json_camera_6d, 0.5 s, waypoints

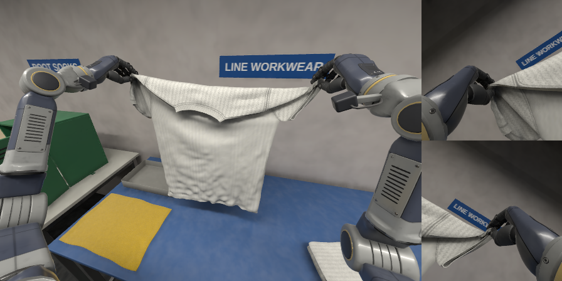R 297 -155 391, -1 -4 100, 0 -100 -4, 0, tips 11 52 119, 21 58 126, 3 61 126, -12 53 122, -28 54 109. L -284 -225 519, 38 7 92, -21 98 1, 0, tips 17 -53 119, 23 -62 127, 4 -56 125, -13 -50 122, -27 -53 109. Base. Head 14 27. Camera 751, 0 -89 -46
{"right": {"position": [0.297, -0.155, 0.391], "rotation": [-1.000, 0.005, -0.009, -0.004, -0.999, -0.040], "gripper": 0.000, "thumb": [0.011, 0.052, 0.119], "index": [0.021, 0.058, 0.126], "middle": [0.003, 0.061, 0.126], "ring": [-0.012, 0.053, 0.122], "little": [-0.028, 0.054, 0.109]}, "left": {"position": [-0.284, -0.225, 0.519], "rotation": [0.901, 0.194, -0.387, -0.207, 0.978, 0.010], "gripper": 0.000, "thumb": [0.017, -0.053, 0.119], "index": [0.023, -0.062, 0.127], "middle": [0.004, -0.056, 0.125], "ring": [-0.013, -0.050, 0.122], "little": [-0.027, -0.053, 0.109]}, "base": [0.000, 0.000, 0.000], "head": [0.245, 0.471]}

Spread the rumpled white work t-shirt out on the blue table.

{"right": {"position": [0.337, -0.139, 0.437], "rotation": [-1.000, -0.007, 0.018, 0.006, -0.998, -0.056], "gripper": 0.000, "thumb": [0.021, 0.079, 0.101], "index": [0.020, 0.033, 0.114], "middle": [0.005, 0.048, 0.120], "ring": [-0.012, 0.053, 0.121], "little": [-0.028, 0.054, 0.109]}, "left": {"position": [-0.244, -0.219, 0.560], "rotation": [0.908, 0.190, -0.374, -0.191, 0.981, 0.034], "gripper": 0.000, "thumb": [0.021, -0.079, 0.101], "index": [0.019, -0.032, 0.113], "middle": [0.005, -0.045, 0.119], "ring": [-0.013, -0.050, 0.122], "little": [-0.027, -0.053, 0.109]}, "base": [0.000, 0.000, 0.000], "head": [0.245, 0.471]}
